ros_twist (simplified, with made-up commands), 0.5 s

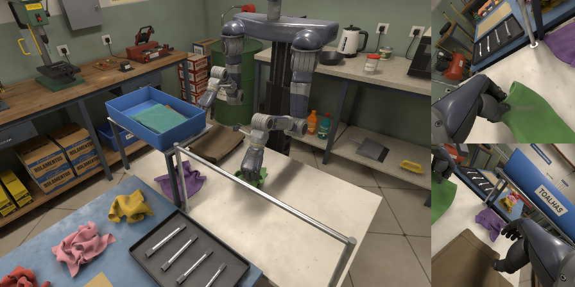R 406 -87 203, 17 4 -98, 96 23 18, 60, tips 15 9 124, 21 84 126, 4 84 125, -12 85 122, -27 87 109. L 509 259 106, -9 -3 -100, -95 -29 10, 1, tips 16 -35 125, 21 -51 126, 2 -51 127, -13 -47 122, -28 -49 110. Base. Camera 1129 740 845, -55 -59 -58, -71 70 -5

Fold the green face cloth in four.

right_twist: {linear: {x: 0.000, y: 0.000, z: 0.000}, angular: {x: 0.00, y: 0.00, z: 0.00}}
right_gripper: {position: 0.061}
right_thumb: {thumb_x: 0.000, thumb_y: 0.000, thumb_z: 0.000}
right_index: {index_x: 0.000, index_y: 0.000, index_z: 0.000}
right_middle: {middle_x: 0.000, middle_y: 0.000, middle_z: 0.000}
right_ring: {ring_x: 0.000, ring_y: 0.000, ring_z: 0.000}
right_little: {little_x: 0.000, little_y: 0.000, little_z: 0.000}
left_twist: {linear: {x: -0.059, y: -0.029, z: 0.117}, angular: {x: 0.04, y: -0.12, z: -0.08}}
left_gripper: {position: 0.000}
left_thumb: {thumb_x: 0.000, thumb_y: 0.000, thumb_z: 0.000}
left_index: {index_x: 0.000, index_y: 0.000, index_z: 0.000}
left_middle: {middle_x: 0.000, middle_y: 0.000, middle_z: 0.000}
left_ring: {ring_x: 0.000, ring_y: 0.000, ring_z: 0.000}
left_little: {little_x: 0.000, little_y: 0.000, little_z: 0.000}
cmd_vel: {linear: {x: 0.000, y: 0.000}, angular: {z: 0.000}}
